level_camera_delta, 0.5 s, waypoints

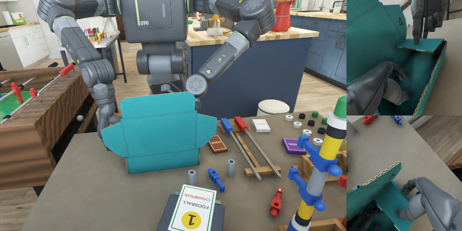R -160 375 526, 66 75 7, -68 63 -37, 49, tips 15 14 124, 24 79 126, 6 79 125, -10 40 66, -21 39 60. L -28 433 545, -14 99 6, 45 1 89, 35, tips 15 -24 124, 23 -74 125, 6 -73 124, -10 -40 65, -21 -39 59. Base. Camera 450, -3 48 87, 100 5 0

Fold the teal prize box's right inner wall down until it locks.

R507513498487514541478t502517498i499491499m500491498r500500497l500500497 L501510504501500500504t500503501i500502500m501498501r500500498l500500500 B500500500
